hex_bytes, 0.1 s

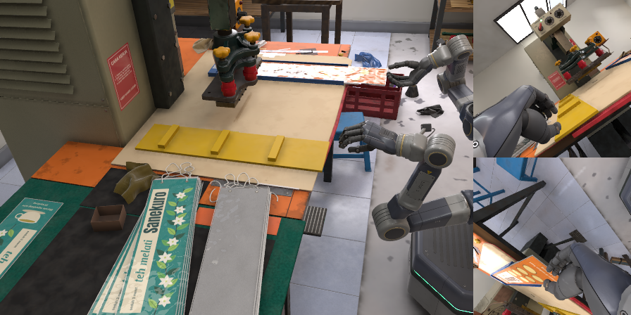R 507 791 1541, -98 -8 18, -8 100 2, 13, tips 15 33 124, 21 61 125, 4 61 125, -12 62 122, -28 64 109. L 249 748 1035, -68 64 35, 57 76 -29, 17, tips 15 -31 124, 21 -63 125, 4 -63 125, -12 -64 122, -27 -65 109. Base. Camera 1580, -5 59 80, 100 9 0

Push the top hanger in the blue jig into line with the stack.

80E8178DB80083A802DD1800800800800800800800800800800800800800800800800800800800800800D31800800800800800800800800800800800800800800800800800800
